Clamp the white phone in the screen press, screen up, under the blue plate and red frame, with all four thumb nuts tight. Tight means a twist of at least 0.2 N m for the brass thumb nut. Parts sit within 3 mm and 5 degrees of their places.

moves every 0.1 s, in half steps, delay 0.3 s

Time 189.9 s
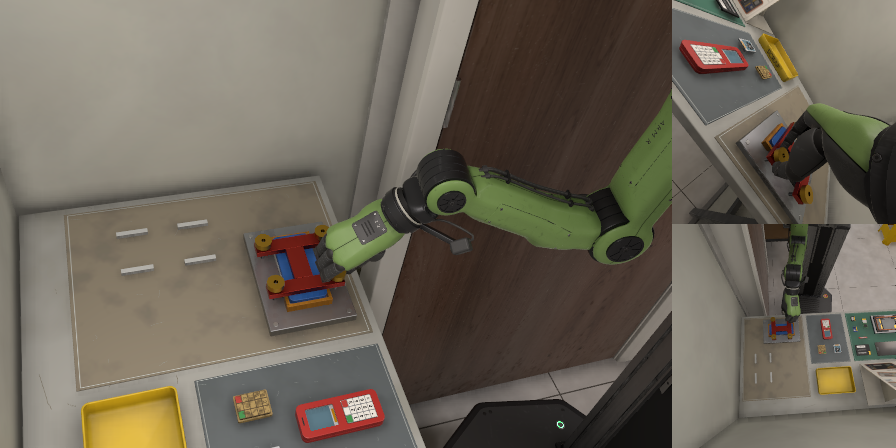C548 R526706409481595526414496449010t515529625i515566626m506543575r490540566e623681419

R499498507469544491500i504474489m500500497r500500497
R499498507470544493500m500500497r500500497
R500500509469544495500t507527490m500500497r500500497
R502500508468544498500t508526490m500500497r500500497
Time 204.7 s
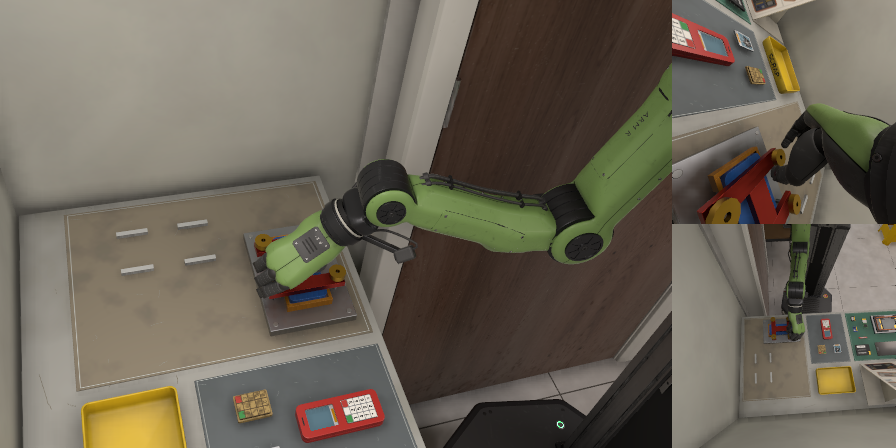C548 R503705402469589533426499432019t515523624i515571626m506543575r490540567e605676413

Rt500504500i500494500
R500500500499502498500t500504500i500498499
R500500500499502498500t500501500i500499499
R500500500496504497500t501509498i502487497m500500498r500500499
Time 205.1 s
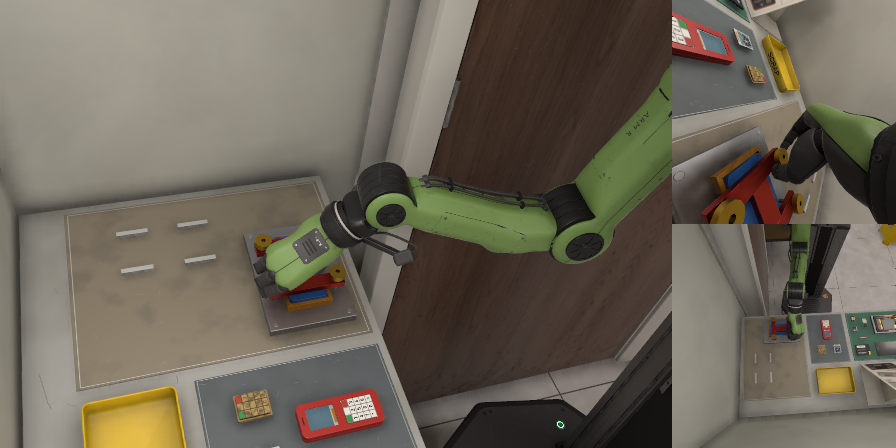C548 R503706402469590532425498433013t515527624i515566626m506544575r490540566e605676414

R498498501486518489500t502519494i504477493m500500497r500500497
R496498504476532483500t503527490i505470488m500500497
R496498504471538481500m500500497r500500497
R497498504470542484500t503527490i504471487m500500497r500500497
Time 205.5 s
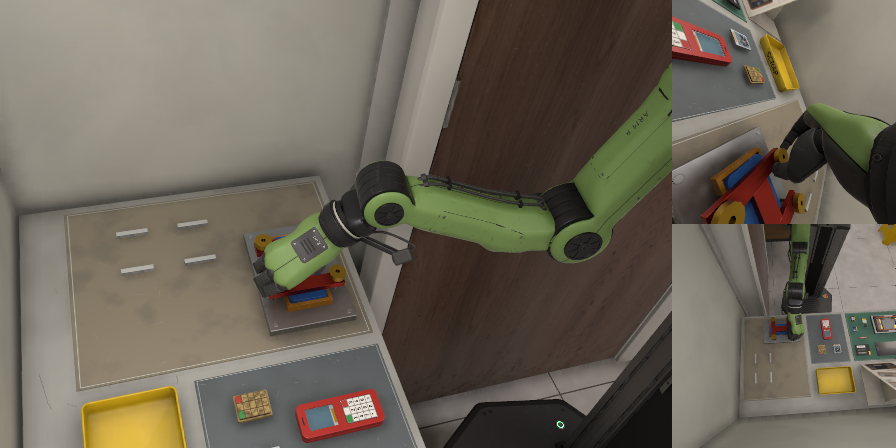C548 R503706402474592529422498438009t515529624i516564626m506544573r490540564e603675414

R498498505471542486500m500500497
R499498507470544488500t506527490i504472488m500500497r500500497
R499500507471544490500t507527490m500500497
R500500509471544495500t508527490m500500497r500501497
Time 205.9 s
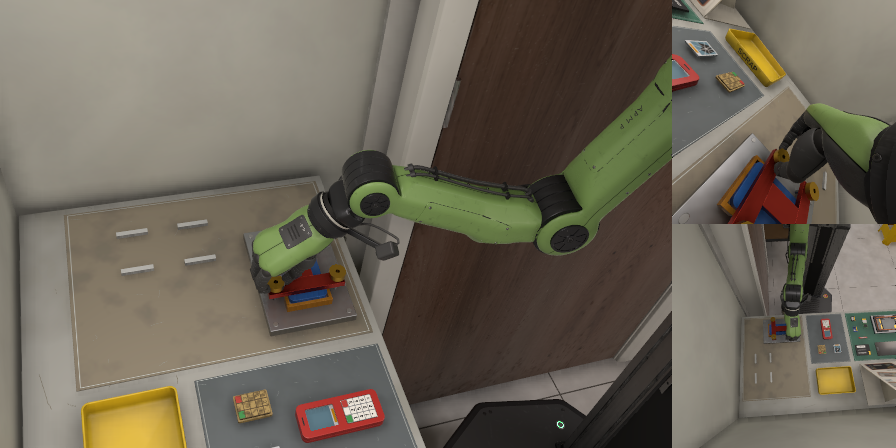C548 R503706402492599513407498464008t512530624i516562625m507544569r490540561e599673416

R502500508470544497500
R504500507469544500500m500500497
R505500506468544503500r500501499
R505502506469540504500t504520493i504478492
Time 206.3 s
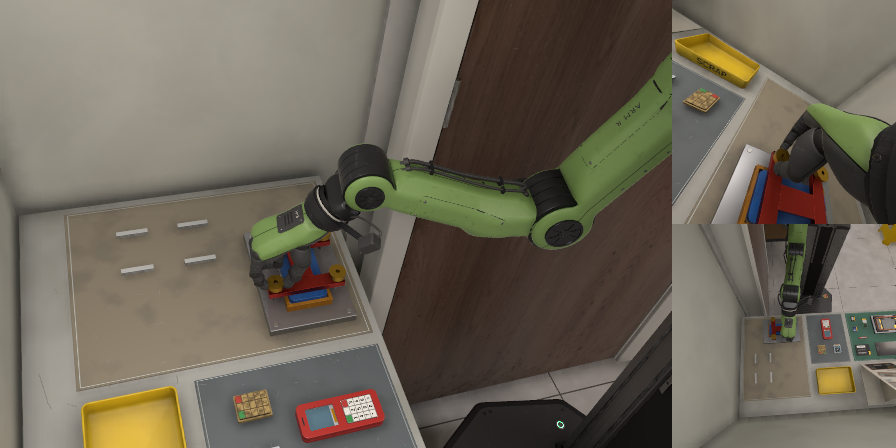C548 R502706403498600496400498491008t514530624i515563625m507544566r490541558e598673418

R504500504479526504500t501507498i501492498m500500501
R503500501496506500500t500499500i500501500m500500502r500499501
R500498496519476497500t500497500i500501500
R498494492540448496500t500496500i500502499
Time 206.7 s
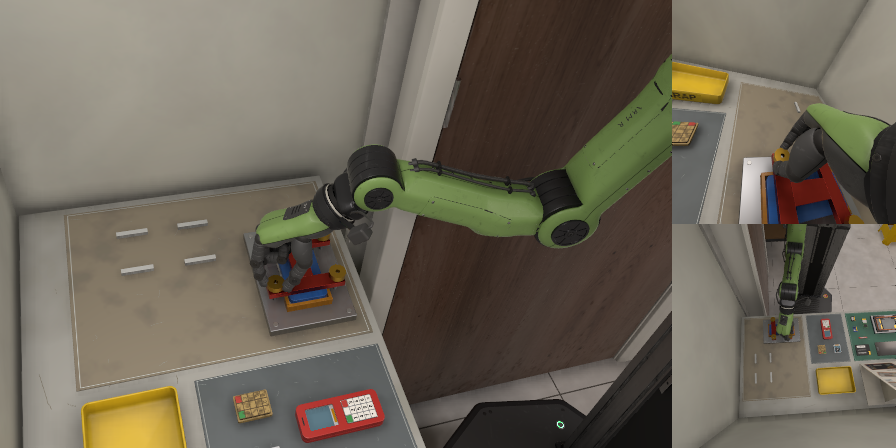C548 R503706403492596475402498522008t515530624i515563626m507544563r490542556e602675420

R500494491548434498500t500495500i500502499
R500496491549430505500t500495500i500505499m500500502r500499504
R504500491548432512500i500505500r500499506
R504500491546432517500i500503500m500500506r500499506
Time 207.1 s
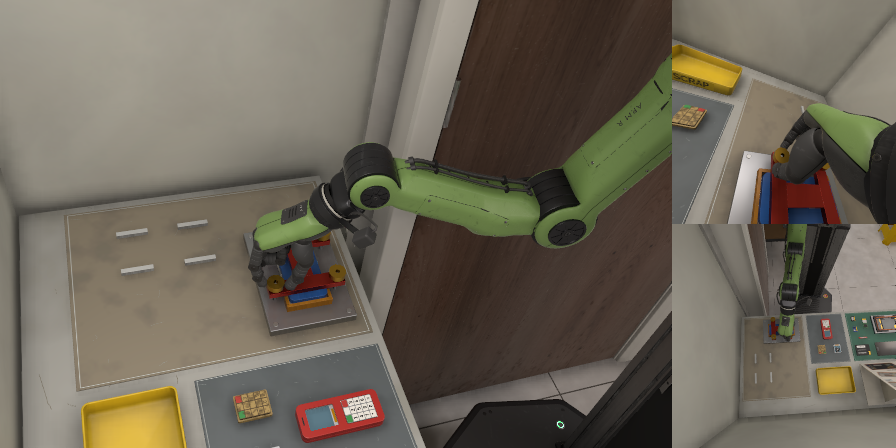C548 R503705403498600491400498499014t515527624i515567626m507544565r490541557e600674419

R507502492547436523500m499500506r500500504
R508504494545442527500m499500506r500500503
R506504495528464520500t501505500i501495500m500500503r500501501
R502504499t500502500i500497500r500500501
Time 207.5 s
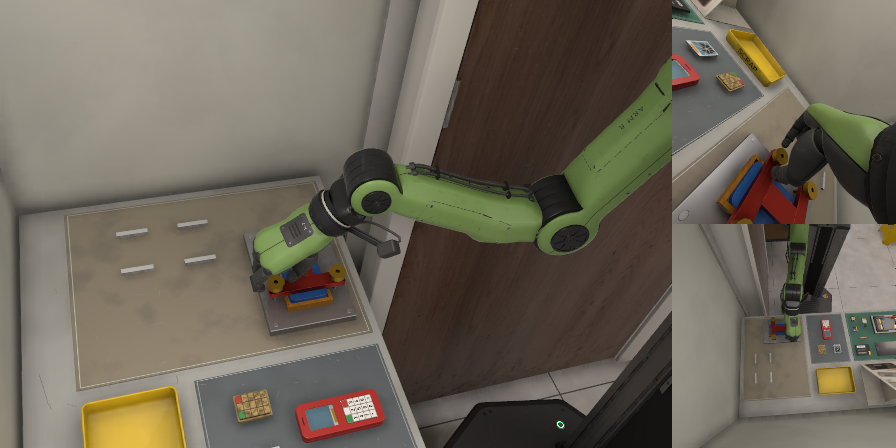C548 R503705402481595525416498446020t515523624i515572625m506544571r490540564e601674415

Rt500503500i499496500
R498502501499502498500t500503500i499496500
Ri500496500
R500500500497502499500t500503500i500495500
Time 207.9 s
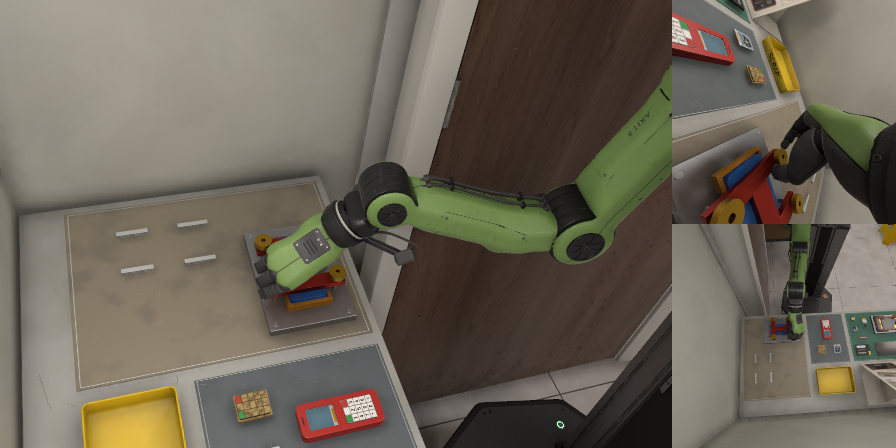C548 R503705402469589532426498433015t515526624i516569625m506543574r490540566e605676414

R500500500497502499500t500503500i501495500
R500500500496504497500i501495499
R498500501486516489500t501513496i502486495m500500498r500501498
R496498504476530483500t503523492i504476491m500500497r500500497
